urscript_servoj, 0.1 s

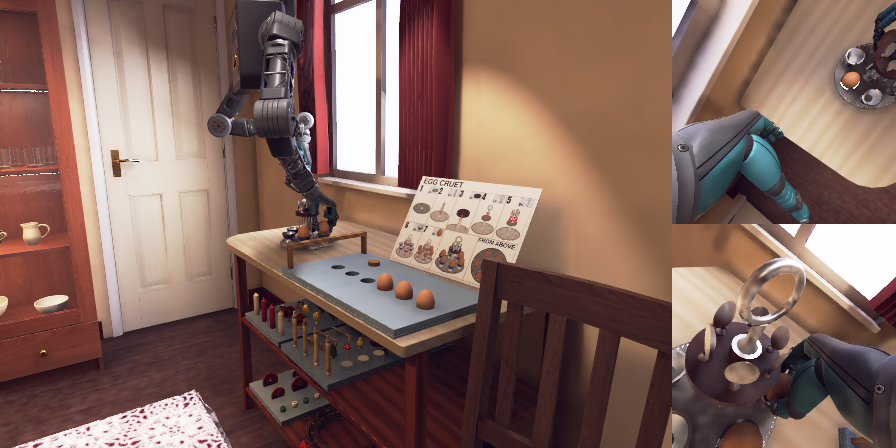R joints -19 42 -60 109 143 45 -108, 185 -118 79, 0 0 -100, 95 32 0, 36, tips 15 21 125, 24 72 125, 6 71 125, -10 42 59. L joints -39 19 -7 138 9 -104 12, 143 241 243, -70 11 -71, -71 5 70, 96, tips 15 12 123, 21 -106 124, 4 -106 125, -13 -107 122. Torso joints 673. Base. Camera -224 -1690 436, 27 94 -21, 96 -28 -1
servoj([-0.3283, 0.7270, -1.0440, 1.9016, 2.4959, 0.7772, -1.8862]) # right
rq_move(159) # right
set_thumb([0.015, 0.021, 0.125]) # right
set_index([0.024, 0.072, 0.125]) # right
set_middle([0.006, 0.071, 0.125]) # right
set_ring([-0.010, 0.042, 0.059]) # right
servoj([-0.6795, 0.3250, -0.1243, 2.4082, 0.1599, -1.8193, 0.2126]) # left
rq_move(0) # left
set_thumb([0.015, 0.012, 0.123]) # left
set_index([0.021, -0.106, 0.124]) # left
set_middle([0.004, -0.106, 0.125]) # left
set_ring([-0.013, -0.107, 0.122]) # left
set_torso([0.673])
set_base([0.000, 0.000, 0.0000])

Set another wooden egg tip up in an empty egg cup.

servoj([-0.3248, 0.7158, -1.0446, 1.8726, 2.4837, 0.7615, -1.8736]) # right
rq_move(198) # right
set_thumb([0.015, 0.026, 0.124]) # right
set_index([0.023, 0.069, 0.125]) # right
set_middle([0.006, 0.069, 0.124]) # right
set_ring([-0.010, 0.041, 0.060]) # right
servoj([-0.6796, 0.3249, -0.1238, 2.4082, 0.1608, -1.8190, 0.2122]) # left
set_base([0.000, 0.000, 0.0002])
